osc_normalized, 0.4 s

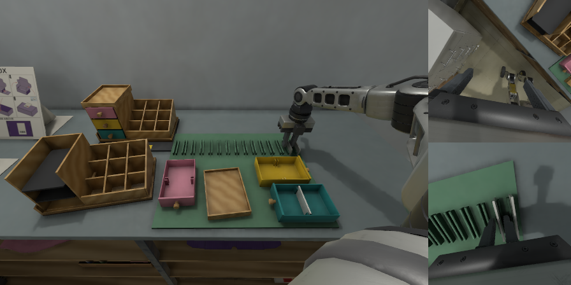R 425 -561 876, 0 0 -100, -49 -87 0, 19. L 401 340 1159, 0 0 -100, 0 -100 0, 110. Base. Head -30 41. Camera 113 -42 1342, 65 -37 -66, -49 -87 0

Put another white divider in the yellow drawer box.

[0.000, 0.001, 0.005, 0.000, 0.000, 0.000, 1.00, 0.000, 0.000, 0.000, 0.000, 0.000, 0.000, -1.00, 0.000, 0.000, 0.000, 0.000, 0.000]
